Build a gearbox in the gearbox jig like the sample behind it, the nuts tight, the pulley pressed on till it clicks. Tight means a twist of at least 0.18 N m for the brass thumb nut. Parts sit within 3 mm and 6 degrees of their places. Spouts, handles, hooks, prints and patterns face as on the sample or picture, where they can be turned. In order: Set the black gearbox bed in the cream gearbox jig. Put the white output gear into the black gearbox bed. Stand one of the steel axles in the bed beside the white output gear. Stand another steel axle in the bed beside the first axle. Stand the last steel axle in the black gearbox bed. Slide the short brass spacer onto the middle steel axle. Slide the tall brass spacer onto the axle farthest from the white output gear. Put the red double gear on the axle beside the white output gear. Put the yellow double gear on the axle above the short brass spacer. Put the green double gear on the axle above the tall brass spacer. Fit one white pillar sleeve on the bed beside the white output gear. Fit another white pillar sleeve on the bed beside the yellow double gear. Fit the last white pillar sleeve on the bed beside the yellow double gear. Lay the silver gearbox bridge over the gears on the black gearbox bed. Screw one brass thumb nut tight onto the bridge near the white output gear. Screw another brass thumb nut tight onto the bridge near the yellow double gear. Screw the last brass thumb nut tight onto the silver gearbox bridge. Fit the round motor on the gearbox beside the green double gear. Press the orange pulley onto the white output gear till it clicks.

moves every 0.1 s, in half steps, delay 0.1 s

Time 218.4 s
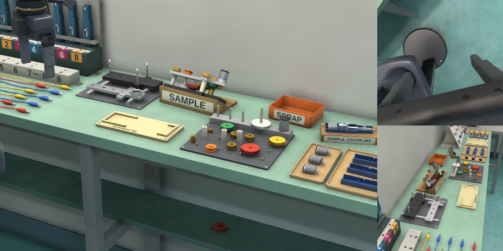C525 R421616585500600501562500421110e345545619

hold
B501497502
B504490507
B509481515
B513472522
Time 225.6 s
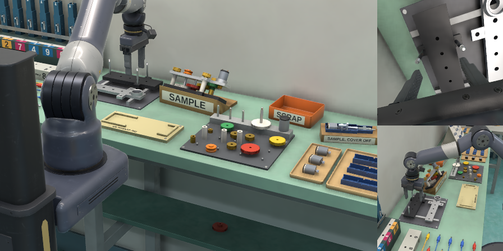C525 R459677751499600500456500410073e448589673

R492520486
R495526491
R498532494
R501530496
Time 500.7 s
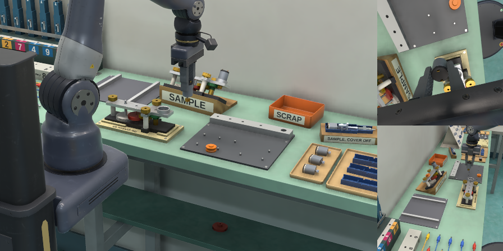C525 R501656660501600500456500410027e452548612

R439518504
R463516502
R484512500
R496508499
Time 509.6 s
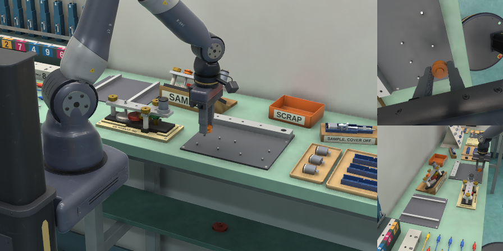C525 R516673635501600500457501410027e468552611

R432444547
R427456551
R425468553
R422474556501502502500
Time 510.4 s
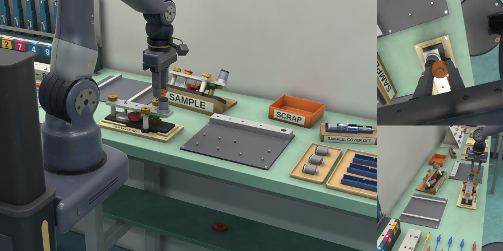C525 R483659657500600500456500410027e444546606

R419514559
R424526556
R441532543
R458536530
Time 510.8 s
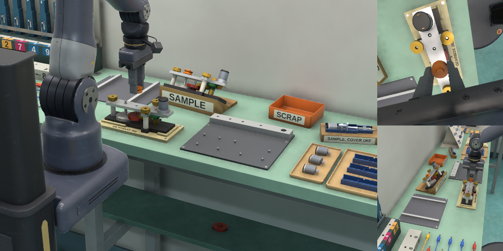C525 R466662669500600500456500410027e442546611

R479528516
R491520506
hold
hold
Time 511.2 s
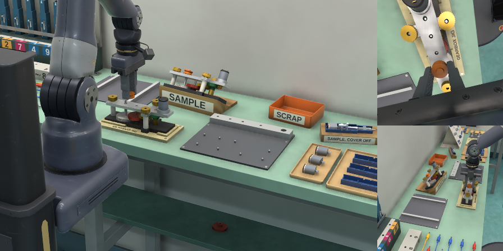C525 R462668672500600500456500410027e443548617

R502500499
hold
hold
R496500499
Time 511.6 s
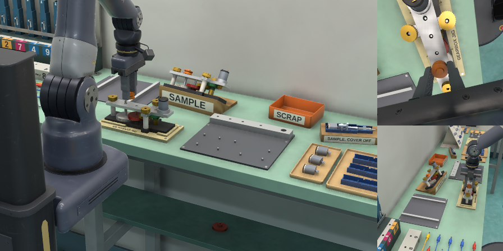C525 R462668672500600500456500410027e443548618

R492500502
R490502503
R491502505
R490504503
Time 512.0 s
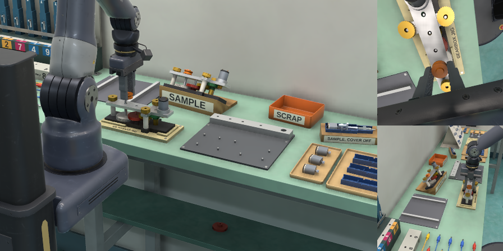C525 R460668673500600500456500410027e443548618

R492506502
R494508502
R498506501
R500506500
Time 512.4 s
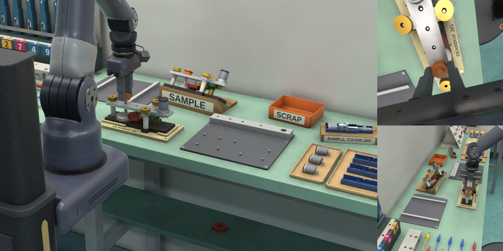C525 R459670674500600500456500410027e443548619

R500506500
R500508500
R499508498
R501510498
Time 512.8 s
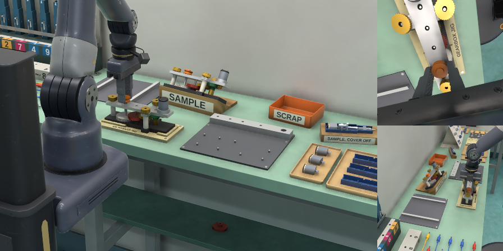C525 R459672674500600500456500410027e443549621

R501510498
R500510500
R500512500
R499512498
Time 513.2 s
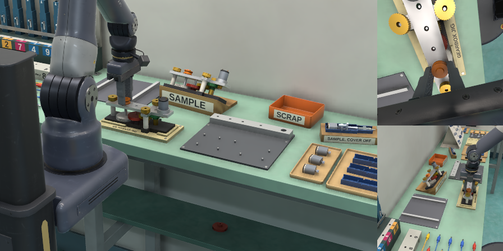C525 R459673674500600500456500410027e443549622

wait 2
R499508498
R499504498
hold
R499502498500500500510
R499502498500500500509
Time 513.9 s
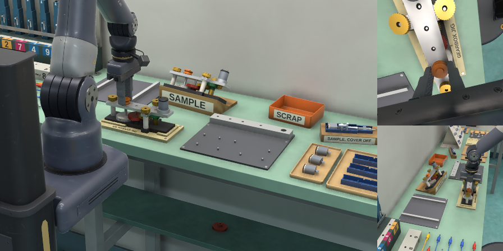C525 R459673674500600500456500410027e443549622

hold
R502500499
hold
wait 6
R501482498
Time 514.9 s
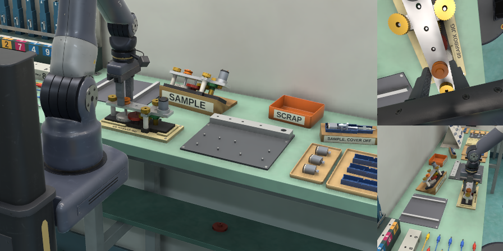C525 R459673674500600500456500410036e443549622

R501460498
R498438492
R494426487
R489426476
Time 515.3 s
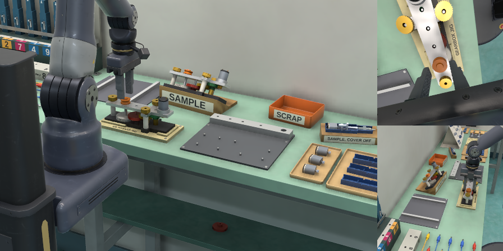C525 R459666673500600500456500410036e441547616

R488438470
R488460472
R490478480
R495492491
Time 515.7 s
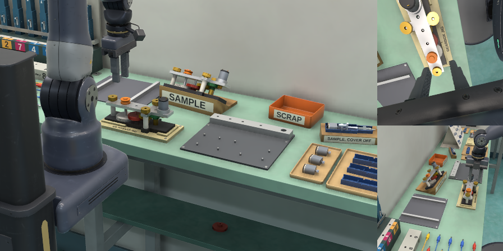C525 R456652668500600501456501410036e437545601

hold
hold
hold
hold
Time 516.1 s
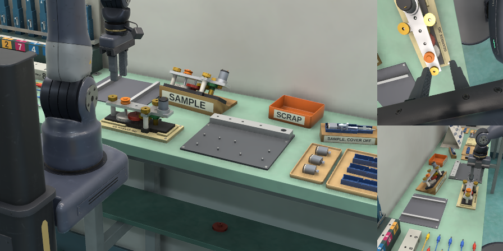C525 R455651667500600500456500410036e436545600

hold
hold
hold
hold
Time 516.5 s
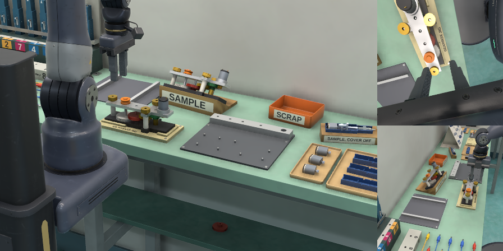C525 R455651667500600500456500410036e436545600

hold
hold
hold
hold
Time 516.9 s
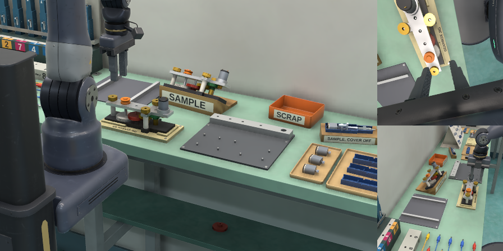C525 R455651667500600500456500410036e436545600

done
